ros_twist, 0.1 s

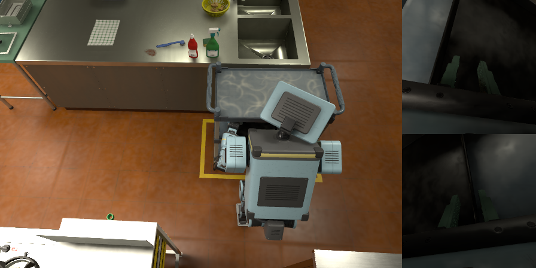R 678 -127 587, 70 17 -69, 1 -98 -22, 34. L 613 195 610, 73 -13 -67, 2 -98 21, 34. Base. Camera -583 363 2444, 50 5 -87, 4 -100 -3

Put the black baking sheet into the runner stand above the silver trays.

right_twist: {linear: {x: 0.001, y: 0.006, z: -0.032}, angular: {x: 0.01, y: 0.05, z: 0.03}}
right_gripper: {position: 0.034}
left_twist: {linear: {x: 0.000, y: 0.000, z: 0.000}, angular: {x: 0.00, y: 0.00, z: 0.00}}
left_gripper: {position: 0.034}
cmd_vel: {linear: {x: 0.000, y: 0.000}, angular: {z: 0.00}}
